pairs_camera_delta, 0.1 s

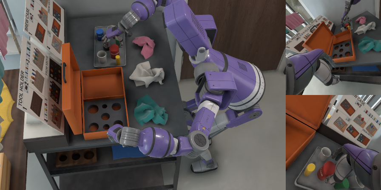R -161 -276 2215, 2 59 81, -100 -6 6, 64, tips 15 8 125, 24 87 126, 6 88 125, -10 40 66. L -96 200 1736, 2 59 81, 60 64 -48, 32, tips 15 -23 124, 21 -70 126, 4 -70 125, -12 -70 122. Base. Camera 2507, -2 -58 -81

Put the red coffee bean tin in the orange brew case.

R: position x=+1 y=+11 z=+17 rotation rx=+0.0 ry=+0.2 rz=+0.2 grip=+2 thumb thumb_x=+0 thumb_y=-1 thumb_z=-1 index index_x=+0 index_y=+1 index_z=+0 middle middle_x=+0 middle_y=+0 middle_z=+0 ring ring_x=+0 ring_y=+0 ring_z=+0 | L: position x=+0 y=+0 z=+0 grip=-1 thumb thumb_x=+0 thumb_y=+0 thumb_z=+0 middle middle_x=+0 middle_y=+0 middle_z=+0 ring ring_x=+0 ring_y=-1 ring_z=+0 | base forward=+0 left=+0 turn_left=+0.0
